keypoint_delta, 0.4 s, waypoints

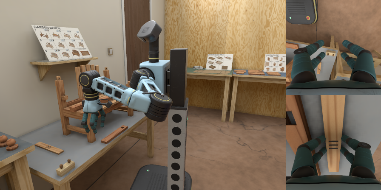R -80 633 1827, 0 100 0, 46 0 89, 35, tips 18 -25 131, 19 26 131, -19 26 131, -19 -25 131. L -223 353 741, 0 100 0, -28 0 -96, 43, tips 18 30 131, 19 -30 131, -19 -30 131, -19 30 131. Base. Camera 648, -1 27 96, 100 3 0

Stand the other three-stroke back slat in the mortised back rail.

R500483500507499513492499484t500521492i500469487m500469487r500531486 L500500500499499496501499505t500499500i500500500m500500500r500499500 B500500500
